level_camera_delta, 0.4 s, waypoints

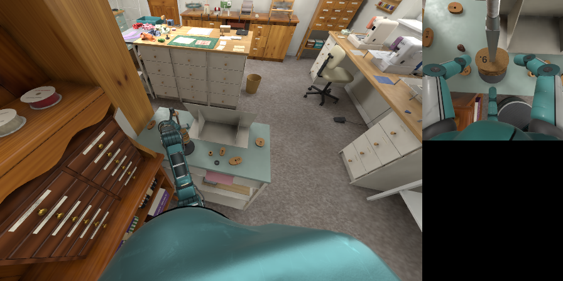R -177 570 504, 12 78 61, 78 31 -54, 87, tips 0 -52 152, 45 26 152, -45 26 152. Base. Head -24 52. Camera 1541, 0 79 61, 100 0 0

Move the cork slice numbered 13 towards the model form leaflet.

R490440465494497503501t500500500i500500500m500500500 B500500500
